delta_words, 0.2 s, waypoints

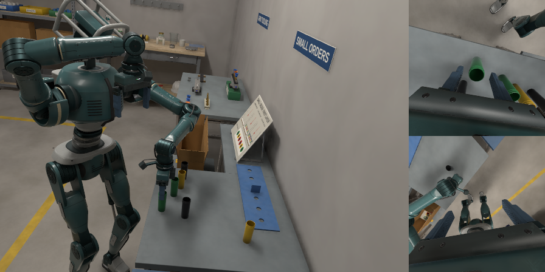R -192 384 923, 0 100 0, -58 0 -81, 110. L -83 771 1003, 0 100 0, -1 0 100, 61. Base. Camera 1685, 5 44 90, 99 -12 0

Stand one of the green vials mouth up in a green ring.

R right 0 L down 24 near 1 tipaway 0 close 15 B500500500
